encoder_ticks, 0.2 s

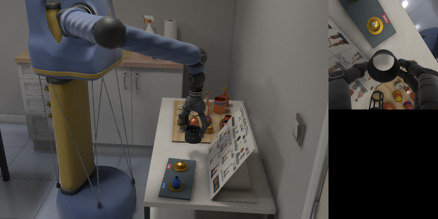R joints 103 47 -120 104 -69 4 -6, 746 -333 149, 0 1 -100, -88 47 0, 73, tips 0 -48 176, 15 47 178, -15 47 178. Torso joints 781. Base. Camera 1086 -1845 994, -28 86 -43, 95 32 2
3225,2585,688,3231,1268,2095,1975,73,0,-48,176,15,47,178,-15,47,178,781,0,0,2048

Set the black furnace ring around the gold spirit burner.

3237,2632,672,3227,1262,2095,1948,58,0,-29,173,15,32,176,-15,32,176,780,0,0,2048
